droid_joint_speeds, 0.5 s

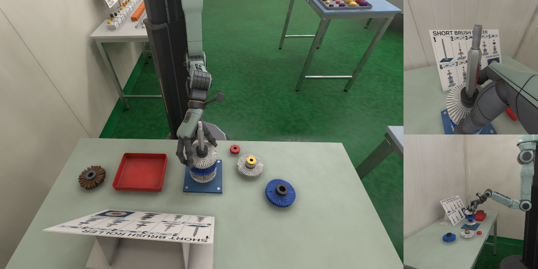R joints 30 -8 123 -15 -71 63, 488 -261 165, 50 6 -87, 12 -99 0, 110, tips 19 -7 149, 32 122 150, 9 121 150, -14 51 67. Torso joints 662. Base. Camera 867 -500 783, -55 36 -75, 58 81 -4

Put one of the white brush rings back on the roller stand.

[0.00, 0.00, 0.00, 0.00, 0.00, 0.00, 0.00, 0.000, -0.010, -0.002, -0.001, 0.005, -0.001, 0.000, 0.004, 0.000, 0.000, -0.004, 0.021, 0.000, 0.000, 0.000, 0.000]
